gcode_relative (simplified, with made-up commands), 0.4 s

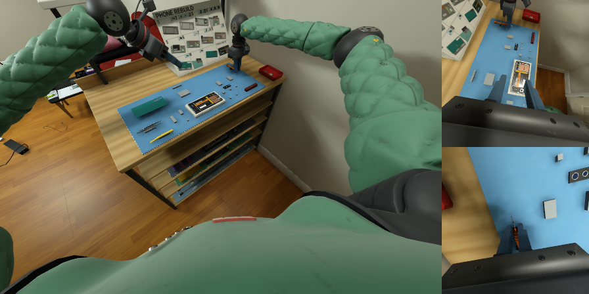R 955 -321 30, -4 -2 -100, -41 91 0, 12. L 721 10 227, 28 -61 -74, -91 -41 0, 38. Base. Camera 133 -18 507, 53 -13 -83, -24 -97 0

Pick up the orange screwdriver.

T1 G91 G1 X0.3 Y-0.5 Z9.3 A0.0 B0.0 C0.0 S0.0
